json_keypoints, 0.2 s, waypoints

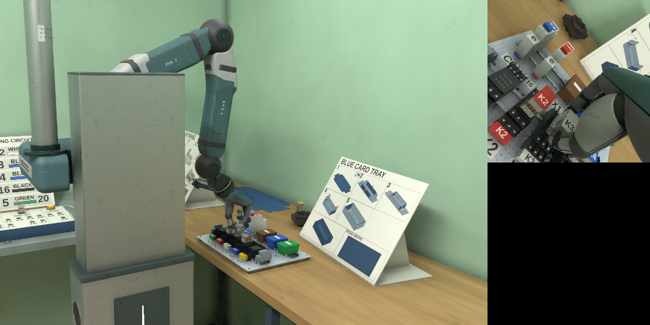R 57 -391 70, -9 0 -100, 8 -100 -1, 12, tips 16 27 124, 15 64 125, 6 45 62. Base. Camera -1173 373 556, 83 -52 -19, -53 -85 2
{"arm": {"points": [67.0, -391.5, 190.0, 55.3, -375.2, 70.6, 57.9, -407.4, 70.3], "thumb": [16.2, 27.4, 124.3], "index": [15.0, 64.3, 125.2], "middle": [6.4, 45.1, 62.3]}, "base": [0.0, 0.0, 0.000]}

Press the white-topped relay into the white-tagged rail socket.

{"arm": {"points": [67.5, -391.2, 189.7, 56.3, -381.0, 70.2, 58.0, -401.0, 70.0], "thumb": [17.9, 49.3, 117.3], "index": [19.0, 43.6, 117.3], "middle": [6.3, 45.2, 62.3]}}
